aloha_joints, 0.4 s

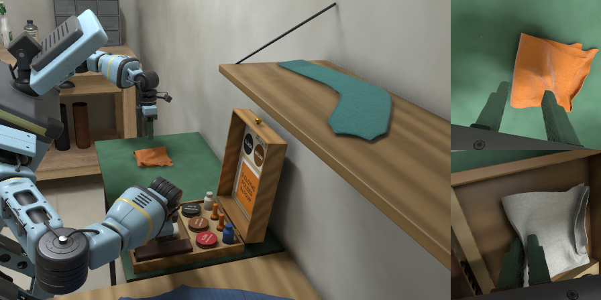R joints 97 72 -71 118 101 -71 -140, 437 -274 25, 1 44 -90, -1 90 44, 7. L joints 141 51 -111 103 -76 77 49, 522 262 85, 1 -11 -99, 1 -99 11, 40. Torso joints 332. Base. Camera 230 -1276 799, 33 83 -44, 94 -34 6
[2.467, 0.895, -1.938, 1.797, -1.321, 1.341, 0.847, 0.37, 1.696, 1.265, -1.237, 2.059, 1.758, -1.238, -2.439, 0.06, 0.332, 0.000, 0.000, 0.000]

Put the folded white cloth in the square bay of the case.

[2.468, 0.893, -1.938, 1.795, -1.321, 1.342, 0.848, 0.37, 1.716, 1.253, -1.241, 2.059, 1.715, -1.297, -2.409, 0.24, 0.332, 0.000, 0.000, 0.000]
